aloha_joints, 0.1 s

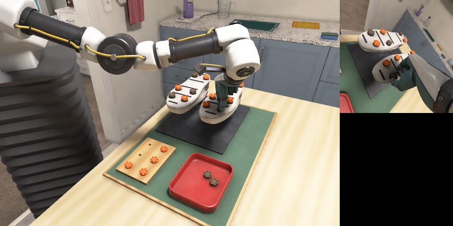R joints 60 21 40 48 -101 -86, 586 -337 1018, 1 0 -100, 23 97 0, 9, tips 16 30 124, 16 64 125, 7 45 63, -10 43 56, -22 42 51. Torso joints 453. Base. Camera 258 -942 1445, 21 80 -56, 96 -27 -4
[1.048, 0.370, 0.695, 0.844, -1.754, -1.500, 0.10, 0.016, 0.030, 0.124, 0.016, 0.064, 0.125, 0.007, 0.045, 0.063, -0.010, 0.043, 0.056, -0.022, 0.042, 0.051, 0.453, 0.000, 0.000, 0.000]

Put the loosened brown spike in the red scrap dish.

[1.053, 0.370, 0.690, 0.842, -1.756, -1.493, 0.00, 0.015, 0.043, 0.120, 0.017, 0.050, 0.121, 0.007, 0.045, 0.063, -0.010, 0.042, 0.056, -0.021, 0.042, 0.051, 0.453, 0.000, 0.000, 0.000]
